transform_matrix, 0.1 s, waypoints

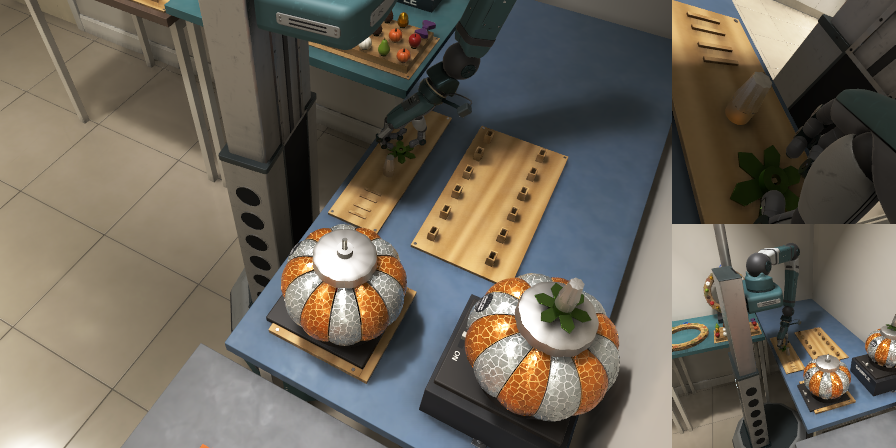R 190 77 12, 3 -9 -100, -85 -52 2, 21, tips 16 22 107, 17 72 107, 6 44 74. Base. Camera 419 -863 978, -23 56 -79, 92 38 0
matrix: 0.518 -0.855 0.033 0.190 -0.850 -0.519 -0.094 0.077 0.097 0.021 -0.995 0.012; gripper: 0.021; thumb: 0.016 0.022 0.107; index: 0.017 0.072 0.107; middle: 0.006 0.044 0.074
base: 0.000 0.000 0.000

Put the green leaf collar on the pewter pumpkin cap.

matrix: 0.509 -0.860 0.034 0.190 -0.855 -0.510 -0.093 0.079 0.097 0.018 -0.995 -0.004; index: 0.016 0.072 0.108; middle: 0.006 0.044 0.073
